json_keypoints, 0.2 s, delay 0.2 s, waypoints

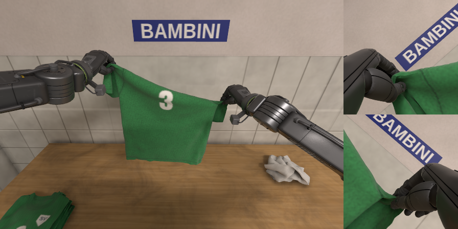R 680 -189 1254, 69 17 -70, 68 17 71, 0, tips 14 37 105, 19 45 106, 3 39 106, -11 38 102, -23 40 92. L 679 191 1367, 80 -18 -57, -54 17 -82, 0, tips 11 -44 100, 15 -50 105, 2 -46 104, -11 -42 102, -23 -44 92. Base. Head 0 30. Camera 145 0 1511, 86 0 -50, 0 -100 0
{"right": {"points": [596.5, -209.2, 1338.1, 673.0, -190.3, 1247.0, 686.5, -186.8, 1261.3], "thumb": [13.6, 36.8, 105.3], "index": [18.6, 45.5, 106.5], "middle": [3.4, 38.6, 106.0], "ring": [-10.7, 38.0, 102.4], "little": [-23.2, 40.1, 91.6]}, "left": {"points": [583.0, 212.1, 1434.8, 674.0, 192.6, 1358.4, 684.9, 189.2, 1374.9], "thumb": [11.1, -44.0, 100.3], "index": [15.2, -49.7, 105.5], "middle": [2.5, -45.9, 104.2], "ring": [-10.6, -41.9, 102.2], "little": [-22.8, -43.6, 91.7]}, "base": [0.0, 0.0, 0.000], "head": [0.000, 0.523]}

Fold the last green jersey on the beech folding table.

{"right": {"points": [610.9, -209.4, 1333.2, 688.0, -190.7, 1242.6, 701.4, -187.2, 1257.0], "thumb": [17.4, 72.0, 85.9], "index": [15.4, 22.0, 95.1], "middle": [4.4, 28.5, 100.0], "ring": [-10.7, 38.6, 102.4], "little": [-22.7, 40.2, 91.2]}, "left": {"points": [598.7, 213.2, 1428.5, 689.7, 193.8, 1352.1, 700.6, 190.4, 1368.5], "thumb": [16.0, -63.0, 88.3], "index": [16.8, -30.8, 97.3], "middle": [3.5, -40.1, 101.8], "little": [-22.8, -43.5, 91.7]}, "base": [-0.2, -0.2, 0.000], "head": [-0.010, 0.523]}
